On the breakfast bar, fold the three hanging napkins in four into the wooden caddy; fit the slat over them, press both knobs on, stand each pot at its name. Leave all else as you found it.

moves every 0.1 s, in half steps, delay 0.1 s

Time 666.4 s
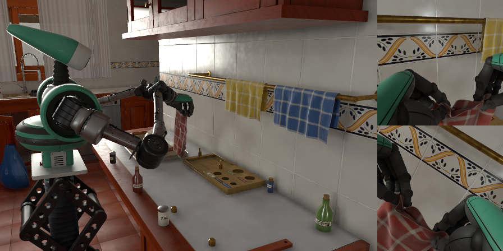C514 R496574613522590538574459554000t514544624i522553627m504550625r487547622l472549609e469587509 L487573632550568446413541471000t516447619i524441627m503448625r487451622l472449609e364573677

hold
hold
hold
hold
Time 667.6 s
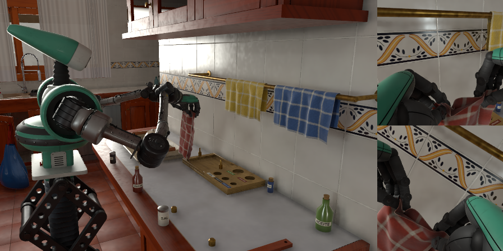C514 R505575615523589538573458554000t514544624i522553627m504550625r487547622l472549609e470586509 L495577634550569448414542472000t516447619i524441627m503448625r487451622l472449609e371575676

R527520509 L526532512506498498500
R522526509502500495500 L521538511506498498500
R518538508 L519544512505496496500
R517546506502500495500 L517546511505496496500
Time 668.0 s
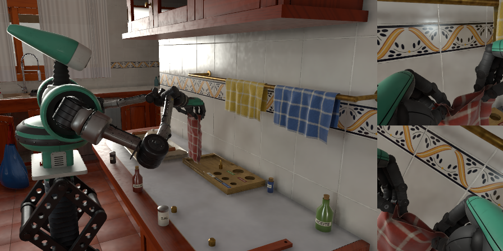C514 R511579617525588540572455553000t514544624i522553627m504550625r487547622l472549609e469588510 L501584637552570450415544473000t517447619i524441627m503448625r487451622l472449609e375577674

R520546508503500497500 L519544510506496498500
R524540508505502496500 L522540513507496497500
R530536512504502494500 L527536516509496497500
R533532513502500495500 L530532517507496497500
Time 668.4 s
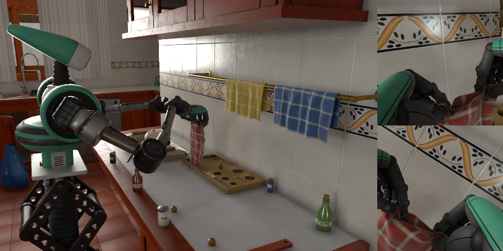C514 R515588619528587542571453552000t514544624i522553627m504550625r487547622l472549609e467592509 L506592639555570454416548473000t517447619i524441627m503448625r487451622l472449609e377581672

R535530515502500495500 L532530518507496497500
R535528515503500497500 L532530518506496498500
R535528515505500496500e500500511 L532528518505498496500
R535526515504500494500 L532528518502498495500
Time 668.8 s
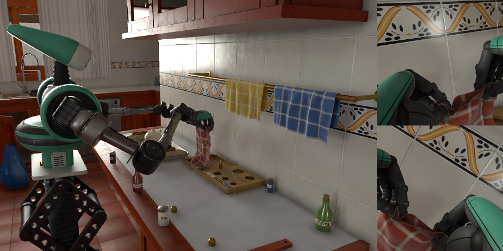C514 R522595623530585543570450551000t514544624i522553627m504550625r487547622l472549609e466593512 L512599642557571459418551474000t517447619i524441627m503448625r487451622l472449609e382583669

R533524513502500495500 L530524517502498495500e525488493
R530520512502500495500 L525520514500500496500e524482495
R522512509 L518512513
R512508504 L512510508501500497500
